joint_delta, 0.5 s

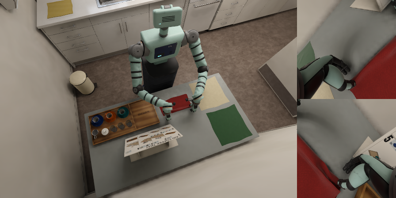R joints 47 22 -38 75 68 -105 74, 519 -117 869, -40 -1 -92, 92 1 -40, 26, tips 13 20 104, 18 59 105, 4 59 105. L joints 46 23 -38 76 69 -106 74, 516 122 867, -40 -1 -92, -92 -1 40, 26, tips 13 -20 105, 18 -58 106, 3 -59 105. Torso joints 320. Base. Camera 805 -366 2066, -38 11 -92, 31 95 -2

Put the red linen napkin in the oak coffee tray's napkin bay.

R475527490585388573510500t500500500i500500499m500500500 L474527491588384575510499t500500500i500500500m500499500 B500500500
